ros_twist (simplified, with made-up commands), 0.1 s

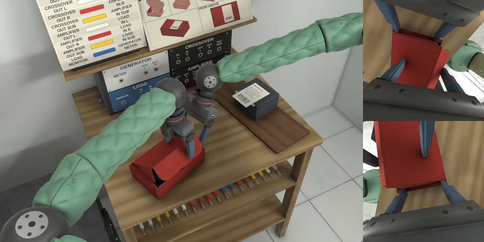R 788 -162 76, 0 47 -88, 100 2 1, 86. L 757 -85 113, -8 0 -100, -100 -3 8, 91. Base. Camera 211 363 968, 52 -45 -73, -69 -72 -6

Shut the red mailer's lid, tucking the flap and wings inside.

right_twist: {linear: {x: 0.000, y: 0.000, z: 0.000}, angular: {x: 0.00, y: 0.00, z: 0.00}}
right_gripper: {position: 0.086}
left_twist: {linear: {x: 0.028, y: -0.002, z: -0.030}, angular: {x: 0.02, y: -0.51, z: 0.00}}
left_gripper: {position: 0.078}
cmd_vel: {linear: {x: 0.000, y: 0.000}, angular: {z: 0.00}}
